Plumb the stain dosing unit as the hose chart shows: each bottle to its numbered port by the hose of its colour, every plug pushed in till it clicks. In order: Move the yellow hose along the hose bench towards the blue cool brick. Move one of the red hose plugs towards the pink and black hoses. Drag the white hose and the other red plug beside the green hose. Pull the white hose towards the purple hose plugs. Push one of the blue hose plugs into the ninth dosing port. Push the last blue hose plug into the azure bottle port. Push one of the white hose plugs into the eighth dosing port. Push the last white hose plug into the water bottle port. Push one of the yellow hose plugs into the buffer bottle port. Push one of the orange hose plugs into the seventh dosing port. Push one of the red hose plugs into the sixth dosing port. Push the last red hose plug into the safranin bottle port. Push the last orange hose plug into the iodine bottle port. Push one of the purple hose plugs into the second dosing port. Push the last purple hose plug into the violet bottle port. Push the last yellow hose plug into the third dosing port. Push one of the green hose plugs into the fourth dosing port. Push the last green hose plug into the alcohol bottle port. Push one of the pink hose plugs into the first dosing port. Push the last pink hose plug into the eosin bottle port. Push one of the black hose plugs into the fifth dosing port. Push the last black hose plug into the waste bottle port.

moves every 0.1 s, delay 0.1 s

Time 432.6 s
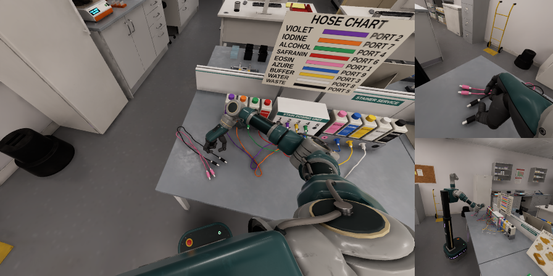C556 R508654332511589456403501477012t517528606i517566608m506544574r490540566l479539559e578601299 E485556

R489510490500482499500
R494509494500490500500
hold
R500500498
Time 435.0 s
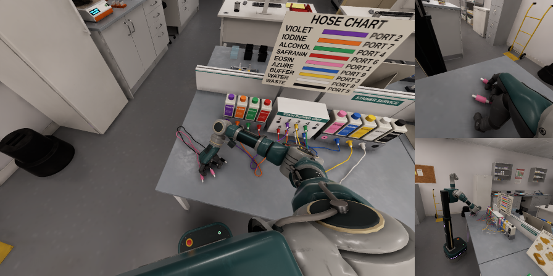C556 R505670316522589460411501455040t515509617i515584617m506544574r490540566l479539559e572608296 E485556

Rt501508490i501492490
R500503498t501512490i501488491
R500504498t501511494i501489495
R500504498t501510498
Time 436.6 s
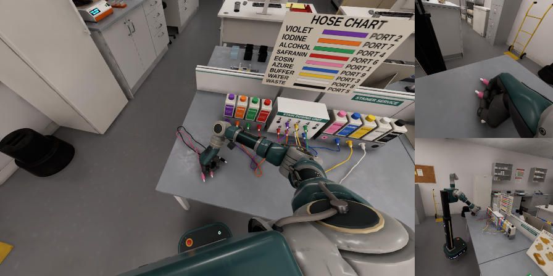C556 R505672316522589460411502455000t518535605i521549598m507544569r490540561l479540555e571609297 E485556

R499501499500500500500t500495500i495523511m500499503r500500502l500500502
Rt500499499i495522511m500500501r500500502
Rr500500502l501500502
Ri500497500r500500502
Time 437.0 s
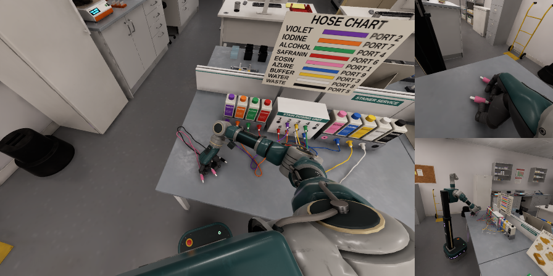C556 R505672316522589460411501455016t518528606i516574610m507543574r490540564l478539558e572608296 E485556

Rt499500500i501493499l500500501
Ri501491498
hold
hold
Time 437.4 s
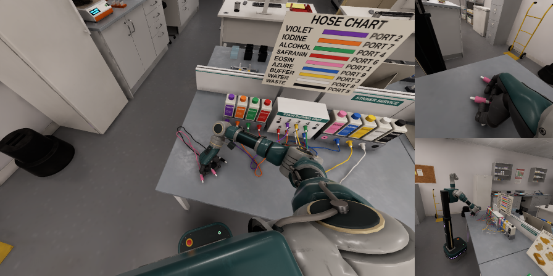C556 R505672316522589460411502455012t517528606i517567608m507544574r490540566l478539559e572608296 E485556

hold
R500502498
R501505497
R501505497500500499500
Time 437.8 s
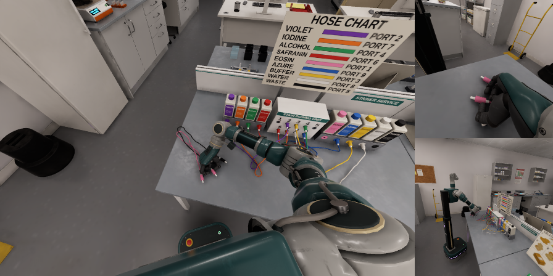C556 R505673316522589460411501455012t517528606i517566608m507544574r490540566l478539559e572608296 E485556

R501503498t500500499
Rt500501499i501496499r500500499
Rt501507497i502491496m500500497r500500497l501501498
Rt501512495i502486494
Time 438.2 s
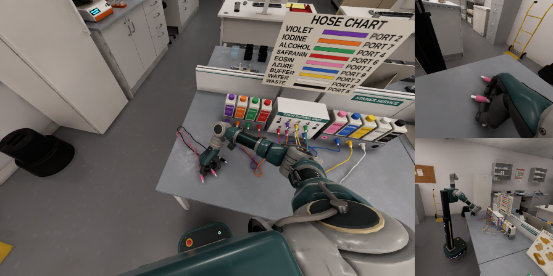C556 R505673316522589460411502455010t517529605i518564606m507544574r490540566l478539559e572608296 E485556

Rt501508498i501491498m500500497r500500497l501501497
Rt499494503i498509504m499500502r500500502l500500501
Rt499492504i498511504r500500502
Rt499492504i498512504m500500502
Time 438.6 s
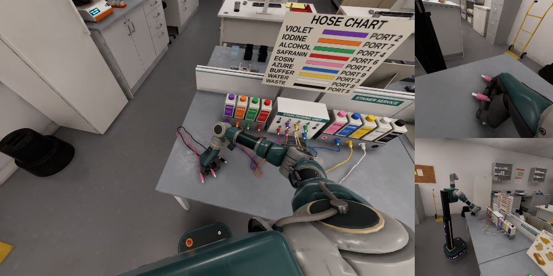C556 R505673315522589460411502455005t518531605i518560606m506544572r490540564l479540558e571609296 E485556

Rt499494503i498510503m500500502r500500501l500499501
Rm500500501
Ri499506503
hold
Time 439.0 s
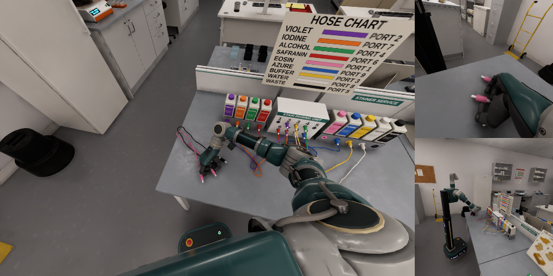C556 R505673316522589460411502455014t518527607i517568607m506544574r490540565l479539559e571608296 E485556

Ri499503503
Rt498498501
Ri499502502
Rt498499500
R501503497i499501502
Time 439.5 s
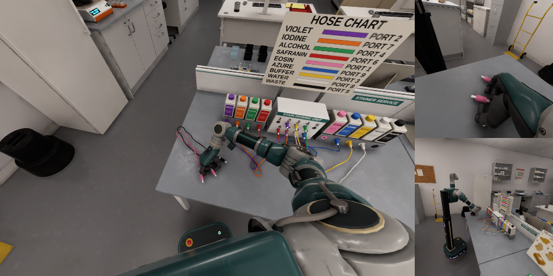C556 R505673316522589460411502455015t518526607i517568608m506543574r490540566l479539559e572608297 E485556

R501502497t498500500
R501503497
Rt499501500i500500502
hold
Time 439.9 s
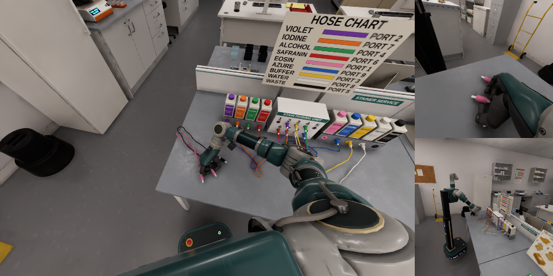C556 R505673315522589460411502455015t517526607i517568608m506543574r490540566l479539559e572608296 E485556

Rt499502499
hold
Rt500502499i499500501
hold
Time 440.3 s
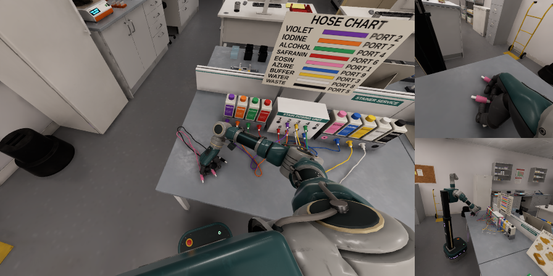C556 R505673315522589460411502455013t516527606i517567608m506543574r490540566l479539559e572608296 E485556

Ri499500501
Rt501500500
hold
hold
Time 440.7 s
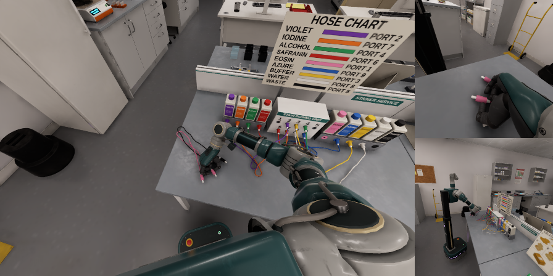C556 R505673315522589460411501455012t517528606i517567608m506543574r490540566l479539559e572608296 E485556

Ri499499501
hold
Rt500502500i500497500
Rt500504500i500495500
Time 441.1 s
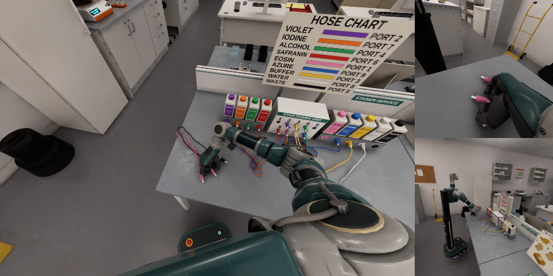C556 R505673315522589460411501455012t517528606i517567608m506543574r490540566l479539559e572608296 E485556

Rt500504500
Rt500503500i500495500
Ri500496500
Rt500502501i500496501
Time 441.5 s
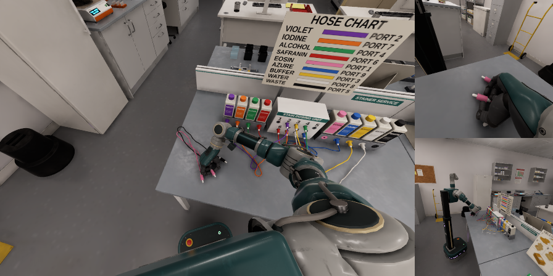C556 R505673315522589460411501455006t517532606i518562607m506543574r490540566l479539559e572608296 E485556

Rt500502501i500496501
Rt500498500i500500501
R501503498t500506497i501494497m500500499r500501499l500500499
Rt501512493i502488493m500500497r500500497l501500498
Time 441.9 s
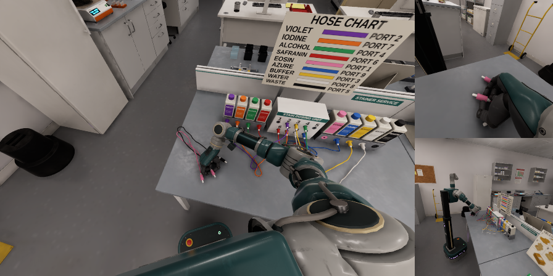C556 R505673315522589460411502455003t518533607i518559608m506543574r490540566l479539559e572608296 E485556

R501502498t502517491i503485491l501500497
R501497498i503486492m500500497r500500497
R501491498m500500497r500500497l501500497
R500483499t501513493i502487493m500500497r500500497
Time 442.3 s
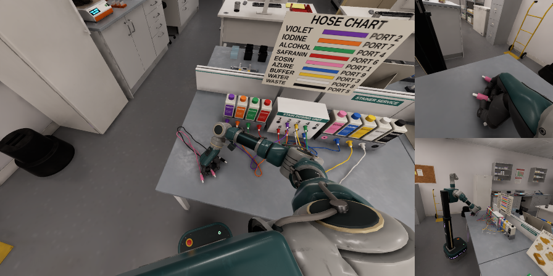C556 R506673315522589460411502455001t518535605i519558606m506543571r490540562l479539556e572608296 E485556

R499477500t501508496i502491496m500500497r500500497l500501498
R499472499t501505497i500493497m500500497r500500497l500500498
R499472499t501506497m500500497l500500498
R500482499m500500497r499501498l500501498
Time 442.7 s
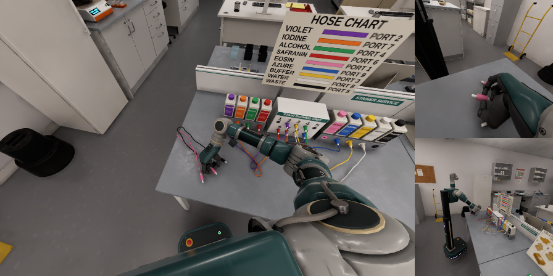C556 R506664315522589460411502455001t517535606i521558607m506544567r491540559l479540554e575606296 E485556

R499493499m500500497
hold
Rm500501499r500502499l500501499
hold
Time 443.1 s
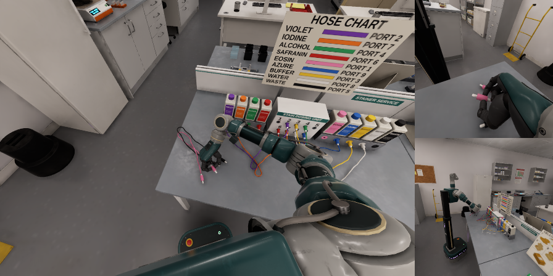C556 R506660315522589460411502455001t517534606i519558607m506544563r490541557l479541552e576605297 E485556

hold
R504497503501511501500
R509495506502522501500
R514494508503529501500i501492496r500501499
R513495508503530501500t500506497i501493496
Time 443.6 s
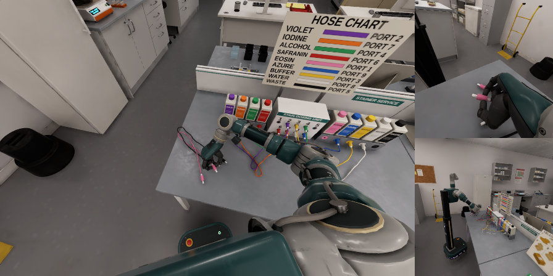C556 R507659316516590458405502468002t517535606i519558607m506544563r490542556l478541551e581604294 E485556

R512494509503531501500
R512494509503531500500t500508496i501492495
R513494509504532500500t500507497i500492496
R513495509504532499500i501492496
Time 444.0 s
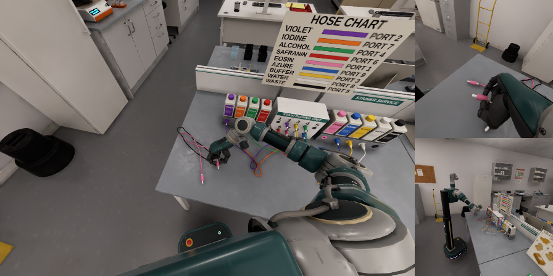C556 R512657320498591459401502510001t516535606i519558607m506544563r490543556l478541551e594599284 E485556

R513494508503531499500e527476481
R512494509503531499500t501506497i502493496m500501499
R512494509503531499500
R512495508502531498500
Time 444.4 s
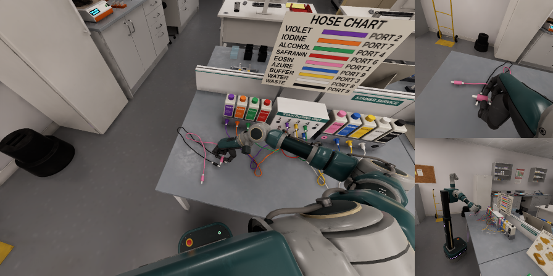C556 R516655325483593468415502552002t516534606i519558607m506545563r490543556l478541551e605590276 E485556

R512494507502531498500
R511494507502531498500t501507496
R511494507502531497500t501509495i500491495
R511494508501532497500t501510494i501490494
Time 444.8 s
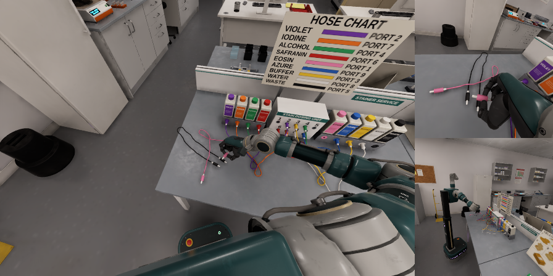C556 R521653329474595481445502583002t516534606i520558607m506545562r490543556l478541551e610584270 E485556

R511494509501532497500t502512494i502488493
R512494509501532496500t502514493i503486492
R512494509500532496500t502515492i502485491
R513494509500532496500
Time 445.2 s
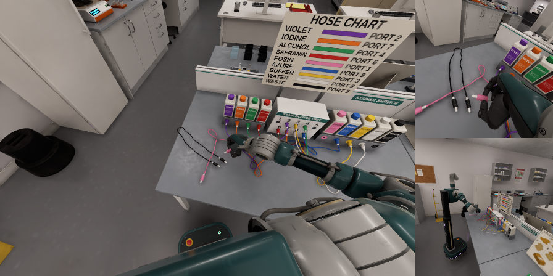C556 R526650333473596494485502599002t516535606i519557607m506545562r490543556l478541551e609591263 E485556

R514496509500532497500
R516496508500532497500i502486491
R520496507500532499500
R523496507501532500500
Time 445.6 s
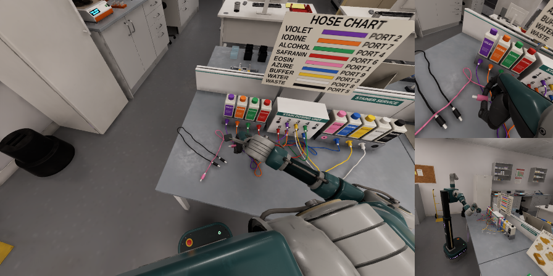C556 R532648338476597506530501596001t515535606i520557607m506545562r490543556l478541551e602603259 E485556

R527498506502532500500
R530499506503532501500
R534499506504531501500
R536500505505531501500e490511493
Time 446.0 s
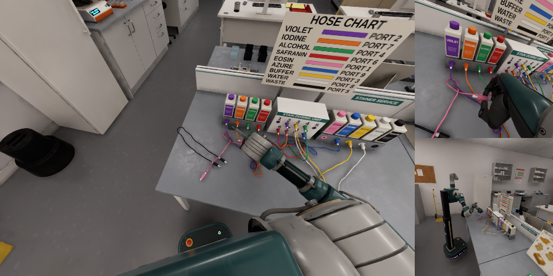C556 R544647342480596519568499573001t515535606i519557607m506545562r490543556l478541551e596611256 E485556

R537499505506531500500e490510495
R537500505507531500500e488511496
R538499506507531499500
R538499506507530499500
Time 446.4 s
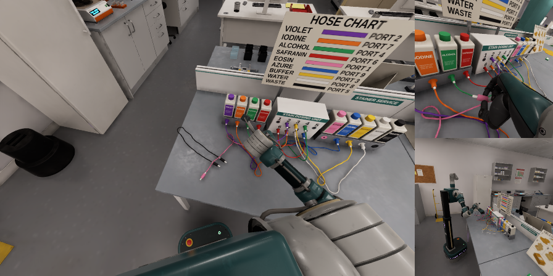C556 R559646345490593534592496538001t515535606i519557607m506545562r490543556l478541551e591616254 E485556

R538498508506530498500
R539499511506530497500e485508516
R540501519506527496500e486505524
R538504525505523497500t502513493i503487492l500501500e487503528
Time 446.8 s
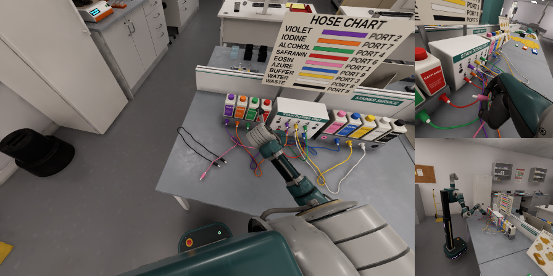C556 R576646349509590543600492496001t515535606i519557607m506545562r490543556l478541551e584620257 E485556

R526511526503514498500t501509496i502491495e487502525
R513515522501506499500t501509495i502490494e490500519
R503511512t502511494i503489493
R500503503t502513493i502487492
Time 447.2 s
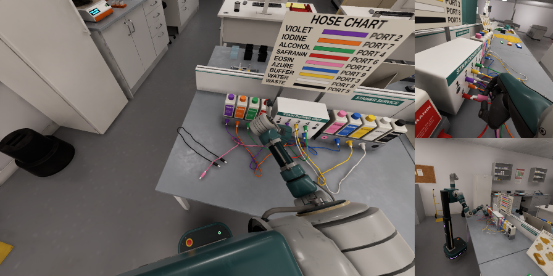C556 R588650358521587544596490473001t514535606i519557607m506545562r490543556l478542551e579621266 E485556

Rt502512494i500489494
Rt502506497i494498499
Rt503505498
Ri498496497
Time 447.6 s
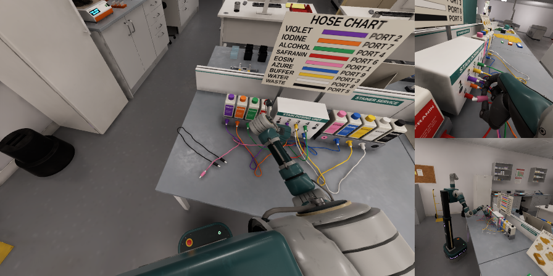C556 R588651360521587544596490474001t513535605i522556607m506545562r490543556l478542551e579621267 E485556

Ri501492495
hold
hold
hold
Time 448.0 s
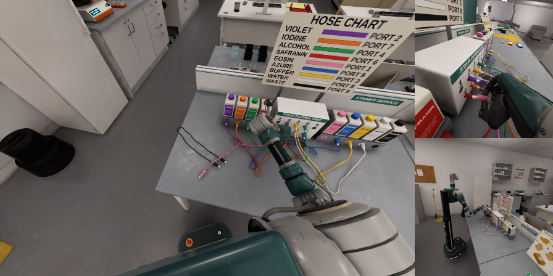C556 R588651360521587544596490474002t514535606i519558607m506545562r490543556l478542551e579621267 E485556

hold
hold
hold
hold
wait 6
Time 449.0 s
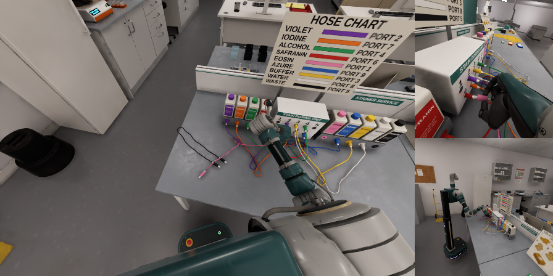C556 R588651360521587544596490474002t514535606i519558607m506545562r490543556l478542551e579621267 E485556

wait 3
R500499500500501500500
R501499503501504499500
R502499507501506499500
R503500510501507499500
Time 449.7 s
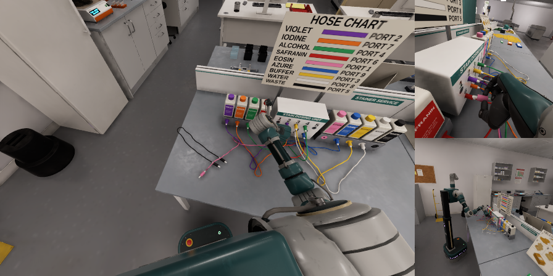C556 R589651360522587544595490472002t514535606i519558607m506545562r490543556l478542551e578621268 E485556

R503499510501507499500
R502499509501506499500
R502498509501504499500
R502498508
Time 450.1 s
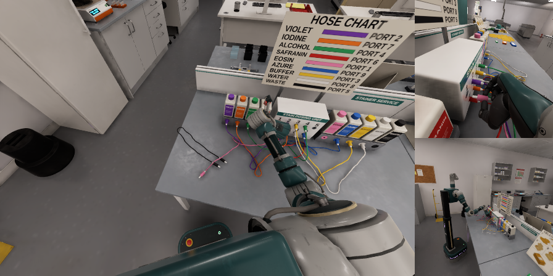C556 R590651364527586542592489463002t514535606i519558607m506545562r490543556l478542551e574621274 E485556

R501499507
R501499505
R501499505
hold
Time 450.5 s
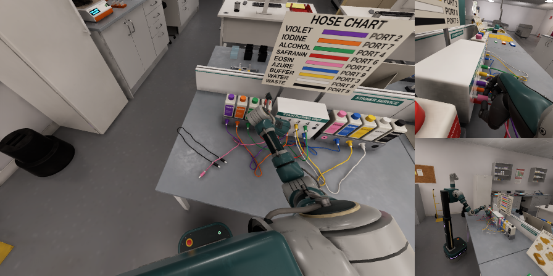C556 R591651368529586542591489461002t514535606i519558607m506545562r490543556l478542551e573621277 E485556

Rt502507496i501491495
Rt503509496i502490495
Rt503511495i502488493
Rt503512494i502487492
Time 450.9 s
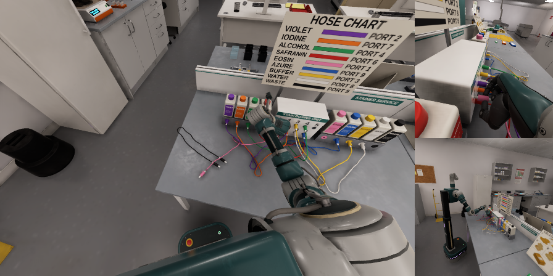C556 R592651369529586542591489461001t513535605i519558607m506545562r490543556l478542551e573620278 E485556

Rt504513493i500487492
Rt504514493i499486492
Rt505515492i501485491
hold
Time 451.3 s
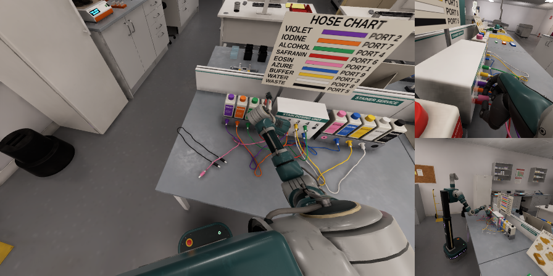C556 R592651369529586542591489461001t513536605i521557607m506545562r490543556l478542551e573620278 E485556

R499498500t506518490i503482488m500500501
R499497500t507524484i506476481
R498496501t507525483i506475480
R498496502t507526483
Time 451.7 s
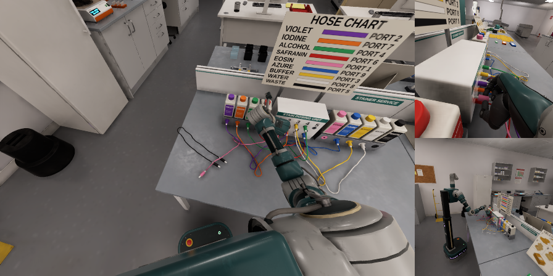C556 R591651369529586542591489461001t513536605i518557607m506545563r490543556l478542551e573620278 E485556

R498496503
R498496506500500500500
R499497508
R499497509501501500500
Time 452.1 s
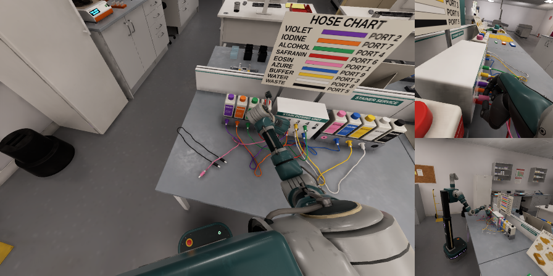C556 R591650370529586542591488461000t512537605i519558608m506545563r490543556l478542551e572620279 E485556

R498497509501500500500t509524483i506474478
R498497510
R499497511t510525482i506474480
hold
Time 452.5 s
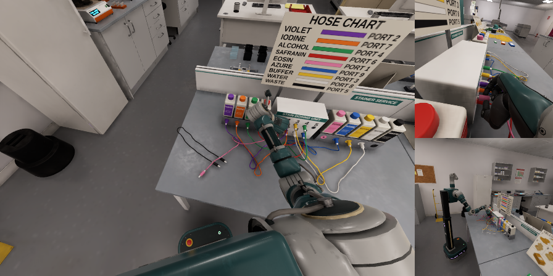C556 R591650371529586541591489460000t511537605i519558608m506545563r490543556l478542551e571620282 E485556

R499498507
R500498506
R501497506
R502497505
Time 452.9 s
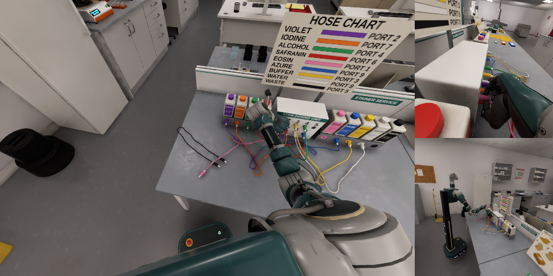C556 R591650372529586541591489460000t511538605i518558608m506545563r490543556l478542551e571619282 E485556

R501497504
R500497502503500499500
R499498500506500499500
R499498500505499499500
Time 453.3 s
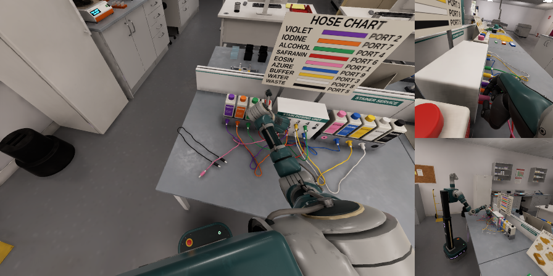C556 R592650372529586542591489459000t511537605i518558608m506545563r490543556l478542551e571620281 E485556

hold
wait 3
Rt510523484i506476482m500499500r500500501l500499501
R500498500t508512493i503487491m500499504r500500503
Rt506497500i500502498m500500506r500498508l501497505
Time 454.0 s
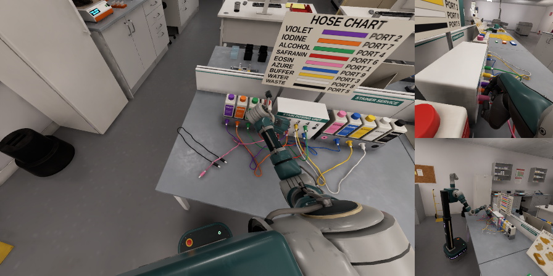C556 R592650371530584545591490459000t511537605i518558608m506545563r490543556l478542551e571620279 E485556

R500499500t505491503i499508500m500498508r500498505l501498508
Rt505490503i499509500m500500503r500499503
R499498498t503492502i499508501m500500502r500500503
R496490495500499500500t501498499i500503500m500500502r500499504e506498499
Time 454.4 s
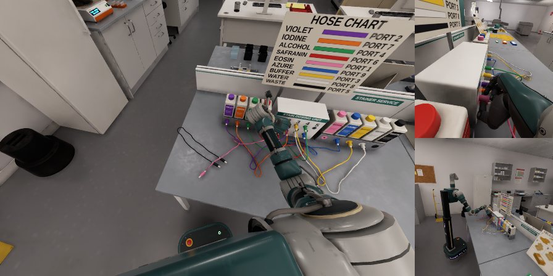C556 R592650371530584546591490460010t517529608i518564607m506543571r490541562l479539558e571620279 E485556

R492482492500497500500m500500504r499499504e509497496
R482479487500489501500t499502499i500499500e514499486
R471482482500480501500m500500502r500500501
R466486479500474501500i500499500
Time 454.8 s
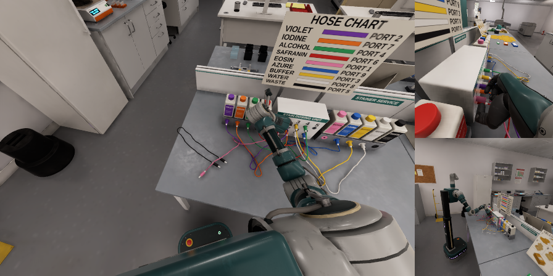C556 R588644369526584548593490466013t518527607i518567608m506544574r490540566l479539559e575620276 E485556

R465490480499471501500i500499500
R467494481499470501500e527492470
R468497482499469501500e529488471
R469498482499469501500e530484473
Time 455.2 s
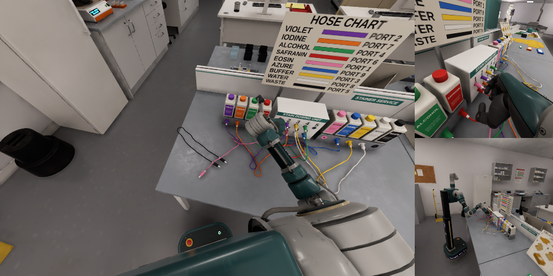C556 R574640362505585553600491504012t517528607i517566608m506543574r490540566l479539559e584619263 E485556

R469498483498470501500e529481476
R469499483498470501500e529478480
R470499484498470501500e529475483
R470499483499469501500e529472486
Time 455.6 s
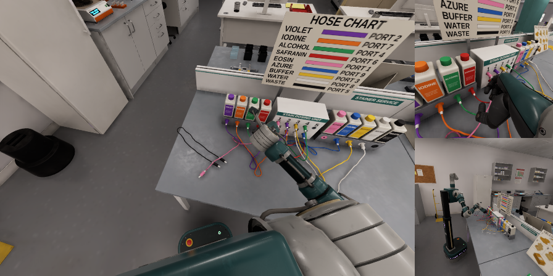C556 R560640355483586548589493545012t517528607i517566608m506543574r490540566l479539559e595612254 E485556

R470499484499469501500e528469491
R470499484498469501500e526467497
R471499484498470500500e524465503
R470499484499470500500e522463509
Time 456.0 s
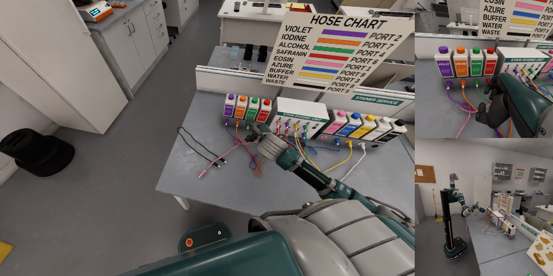C556 R547640348464587534562495578012t517528607i517566608m506543574r490540566l479539559e605601251 E485556

R470500485499470500500
R470499485498469500500
R470499485498469499500
R469499485499469499500
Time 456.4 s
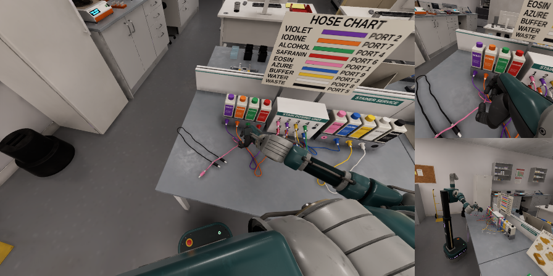C556 R534640341454587514524497597012t517528607i517566608m506543574r490540566l479539559e613587256 E485556

R469501486499470499500
R470503486499470499500
R469505485499470499500
R467510485499470499500
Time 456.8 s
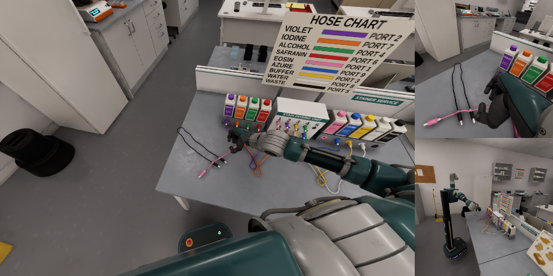C556 R522641334454588492481499598012t517528607i517566608m506543574r490540566l479539559e614579267 E485556

R465517484500470499500
R464528483500471499500
R465536482500473499500
R472538485500479499500
